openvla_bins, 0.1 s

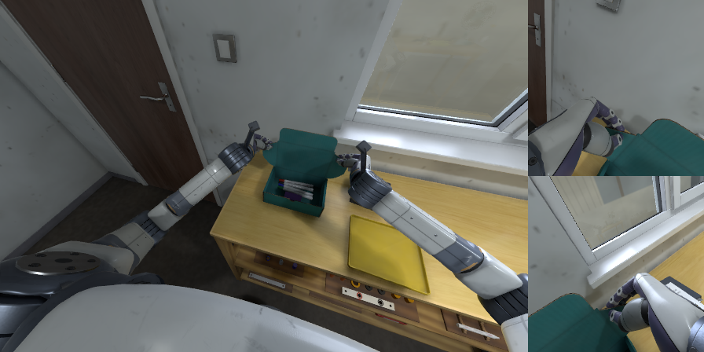R 275 -59 628, -36 -23 90, 90 -32 28, 0, tips 13 38 124, 24 49 125, 5 54 127, -10 42 56, -22 42 51. L 20 -121 684, 75 5 66, 47 66 -58, 0, tips 14 -39 123, 23 -51 124, 7 -55 126, -10 -42 56, -22 -42 51. Base. Camera 628, 0 -66 -75

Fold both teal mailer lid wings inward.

126 129 127 128 137 138 1 128 128 128 128 128 128 128 127 127 128 128 128 128 128 128 128 129 127 128 118 118 0 128 129 129 128 128 128 128 129 127 128 128 128 128 128 128 128 128 128
